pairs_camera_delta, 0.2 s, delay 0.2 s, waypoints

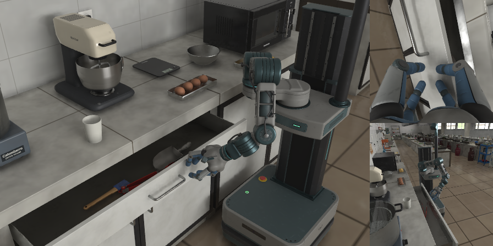R 37 176 1547, -69 39 61, 21 -70 68, 43, tips 0 -34 157, 28 0 156, 0 28 155, -33 0 158. Camera 1024, 0 -86 -52

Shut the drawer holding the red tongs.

position x=-46 y=-23 z=+41 rotation rx=+0.0 ry=+0.5 rz=+0.1 grip=+7 thumb thumb_x=+0 thumb_y=+0 thumb_z=+0 index index_x=+9 index_y=+0 index_z=+3 middle middle_x=+0 middle_y=+7 middle_z=+4 ring ring_x=+1 ring_y=+0 ring_z=+0
